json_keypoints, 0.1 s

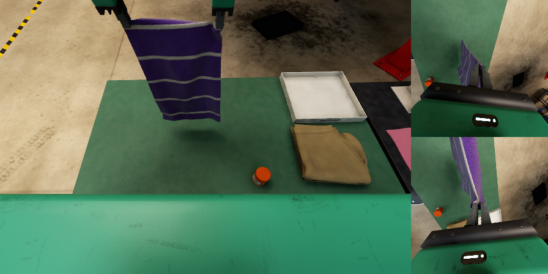R 649 -37 1310, 30 0 -95, 95 0 30, 8. L 645 214 1314, 30 0 -95, 95 2 30, 6. Base. Head 0 60. Camera 124 1 1604, 49 0 -87, 0 -100 0
{"right": {"points": [612.3, -37.0, 1424.3, 635.6, -36.4, 1305.7, 661.8, -36.6, 1314.1]}, "left": {"points": [609.3, 214.0, 1428.4, 657.4, 214.1, 1317.7, 632.6, 213.6, 1310.0]}, "base": [0.0, 0.0, 0.000], "head": [0.000, 1.050]}

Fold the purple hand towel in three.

{"right": {"points": [614.0, -37.4, 1403.3, 638.2, -36.8, 1285.1, 662.3, -36.7, 1292.8]}, "left": {"points": [610.0, 214.6, 1410.3, 658.6, 215.0, 1299.7, 632.5, 214.4, 1291.6]}, "base": [0.0, 0.1, 0.000]}
